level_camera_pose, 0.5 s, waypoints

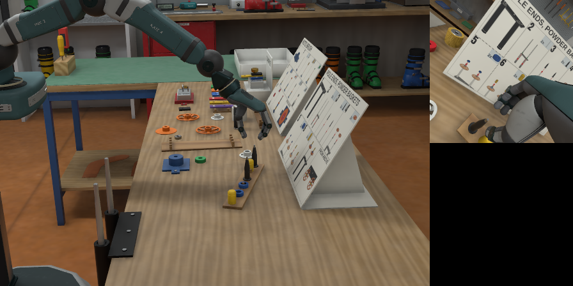R 96 522 1562, 1 100 1, 99 0 -16, 31, tips 15 24 124, 24 70 126, 6 70 125. Base. Camera 631, -1 33 94, 100 2 0
R524630640501600501599500484031t500500500i500500500m500500500 B500500500

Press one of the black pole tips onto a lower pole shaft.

R526632641500600500599500486031
